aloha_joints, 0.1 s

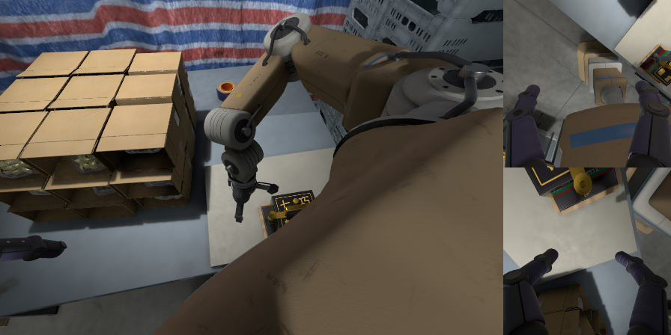R joints 80 32 -114 127 -71 -24 65, 246 -228 204, 1 0 -100, -46 89 0, 78, tips 0 -48 146, 0 47 147. L joints 134 18 -84 120 -84 45 -73, 255 129 548, 0 0 -100, 0 -100 0, 126, tips 0 75 146, 0 -74 147. Torso joints 667. Base. Head -48 56. Camera 63 -53 774, 37 -42 -83, -74 -67 0
[2.330, 0.309, -1.462, 2.092, -1.462, 0.789, -1.271, 1.00, 0.000, 0.075, 0.146, 0.000, -0.074, 0.147, 1.403, 0.565, -1.982, 2.208, -1.240, -0.420, 1.128, 0.62, 0.000, -0.048, 0.146, 0.000, 0.047, 0.147, 0.667, 0.000, 0.000, 0.000, -0.839, 0.977]

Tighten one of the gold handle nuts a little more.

[2.333, 0.310, -1.459, 2.093, -1.462, 0.792, -1.270, 1.00, 0.000, 0.075, 0.146, 0.000, -0.074, 0.147, 1.441, 0.520, -1.950, 2.137, -1.247, -0.340, 1.020, 0.63, 0.000, -0.048, 0.146, 0.000, 0.048, 0.147, 0.666, 0.000, 0.000, 0.000, -0.838, 0.977]
